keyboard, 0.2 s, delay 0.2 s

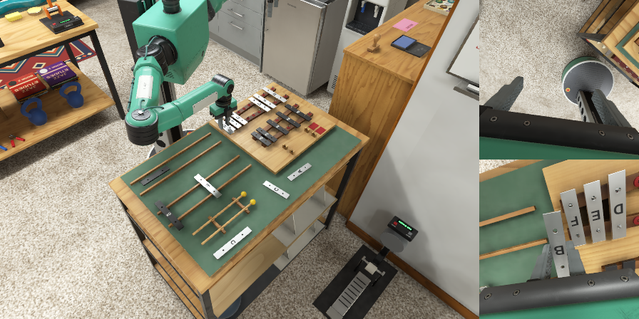R -68 962 1029, 0 100 0, 79 0 62, 23. L 170 743 1654, 0 100 0, -33 0 -94, 110. Base. Camera 1054, 0 76 65, 100 0 0

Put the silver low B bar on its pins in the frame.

R> d31 f2 w40 q2 x8 L> w1
